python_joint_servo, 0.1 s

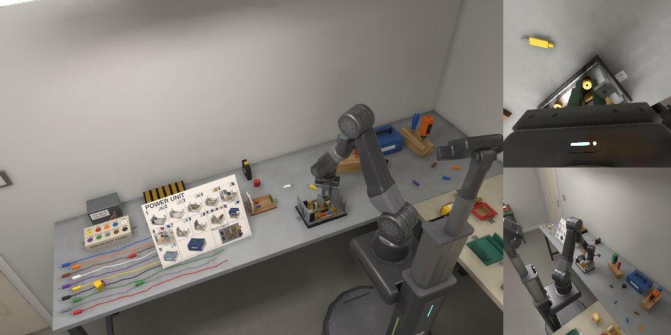R joints -24 40 107 0 33 -120, 443 99 42, 0 -1 -100, -59 -81 0, 17. Torso joints 503. Base. Camera -724 793 1470, 71 -20 -67, -34 -94 -8
arm.servo_j([-0.419, 0.694, 1.876, -0.008, 0.574, -2.088])
arm.gripper.move(0.017)
torso.move(0.503)
base.move(0.000, 0.000, 0.000)

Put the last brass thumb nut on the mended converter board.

arm.servo_j([-0.419, 0.697, 1.877, -0.008, 0.571, -2.084])
arm.gripper.move(0.032)
